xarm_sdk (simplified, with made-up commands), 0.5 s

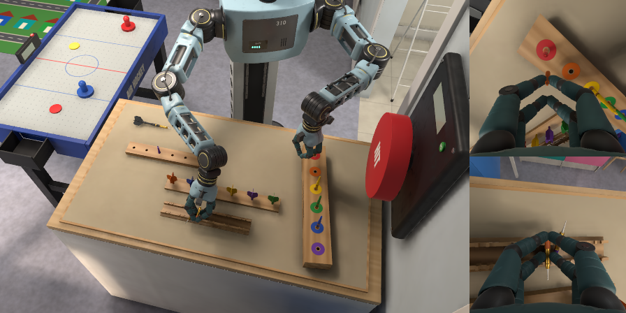R 658 -335 44, 33 -31 -89, -38 -91 17, 0, tips 19 -5 130, 19 7 131, -19 10 130, -19 -11 131. L 523 50 121, 0 1 -100, 91 40 0, 0, tips 19 8 130, 19 -9 131, -19 -6 130, -19 4 130. Base. Camera 1230 -305 1142, -58 9 -81, 16 99 0
right.set_servo_cartesian([657.8, -335.4, 44.4, 169.2, -24.9, -18.1])
right.set_gripper_position(0)
right.move_thumb(18.7, -5.1, 130.5)
right.move_index(18.6, 7.1, 130.6)
right.move_middle(-18.6, 9.7, 130.2)
right.move_ring(-18.6, -10.6, 130.7)
left.set_servo_cartesian([523.2, 49.6, 120.7, 179.8, -0.6, 113.8])
left.set_gripper_position(1)
left.move_thumb(18.5, 7.5, 130.3)
left.move_index(18.6, -8.9, 130.8)
left.move_middle(-18.6, -6.1, 130.1)
left.move_ring(-18.6, 4.3, 130.1)
base.move(0.0, 0.0, 0.0)

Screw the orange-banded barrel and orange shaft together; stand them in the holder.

right.set_servo_cartesian([658.0, -335.6, 48.6, 169.3, -25.0, -18.2])
right.move_thumb(18.7, -2.9, 129.7)
right.move_index(18.6, 3.8, 128.7)
right.move_middle(-18.6, 6.6, 129.6)
right.move_ring(-18.6, -5.7, 129.3)
left.set_servo_cartesian([523.3, 49.4, 120.7, 179.8, -0.6, 113.8])
left.set_gripper_position(0)
left.move_thumb(18.5, -5.7, 124.1)
left.move_index(18.6, 14.1, 117.8)
left.move_middle(-18.6, 13.3, 118.4)
left.move_ring(-18.6, -15.3, 118.2)
base.move(-0.1, -0.2, 0.0)
